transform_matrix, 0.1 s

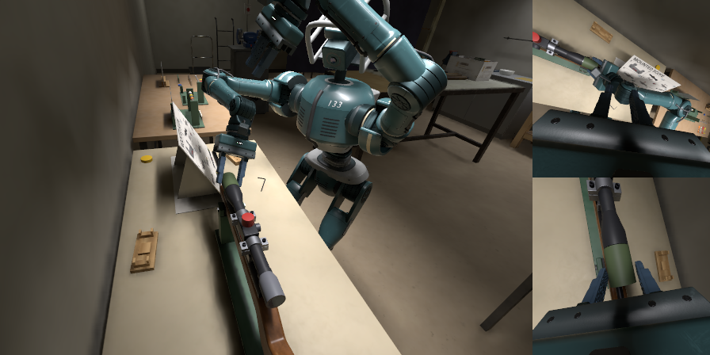R 530 31 215, 49 36 -79, 86 -37 36, 49. L 454 32 509, 31 -41 -86, -22 -91 35, 30. Base. Camera 878 526 629, -59 -59 -55, -74 67 7
right matrix: 0.164 0.858 0.487 0.530 0.855 -0.370 0.363 0.031 0.492 0.357 -0.794 0.215; gripper: 0.049
left matrix: 0.922 -0.224 0.314 0.454 -0.080 -0.908 -0.410 0.032 0.378 0.353 -0.856 0.509; gripper: 0.030
base: 0.000 0.000 0.000

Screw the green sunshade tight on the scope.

right matrix: 0.016 0.687 0.726 0.529 0.918 -0.298 0.263 0.032 0.397 0.662 -0.635 0.215
left matrix: 0.922 -0.224 0.315 0.454 -0.080 -0.908 -0.410 0.032 0.378 0.353 -0.856 0.509
